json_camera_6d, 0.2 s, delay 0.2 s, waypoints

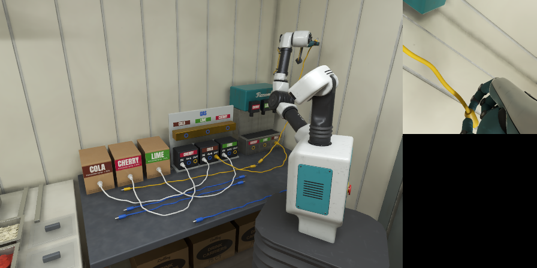R 610 -486 1377, 92 -8 38, -38 -35 85, 4, tips 19 33 106, 19 59 108, 6 45 63, -10 43 56, -22 42 51. Base. Camera 753, 0 -94 -35
{"arm": {"position": [0.610, -0.486, 1.377], "rotation": [-0.065, 0.932, 0.356, -0.383, -0.352, 0.854], "gripper": 0.004, "thumb": [0.019, 0.033, 0.106], "index": [0.019, 0.059, 0.108], "middle": [0.006, 0.045, 0.063], "ring": [-0.010, 0.043, 0.056], "little": [-0.022, 0.042, 0.051]}, "base": [0.000, 0.000, 0.000]}

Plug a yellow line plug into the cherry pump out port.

{"arm": {"position": [0.648, -0.503, 1.320], "rotation": [-0.059, 0.928, 0.368, -0.390, -0.360, 0.848], "gripper": 0.000, "thumb": [0.019, 0.041, 0.103], "index": [0.020, 0.052, 0.104], "middle": [0.006, 0.045, 0.063], "ring": [-0.011, 0.042, 0.056], "little": [-0.022, 0.042, 0.051]}, "base": [0.000, 0.000, 0.000]}
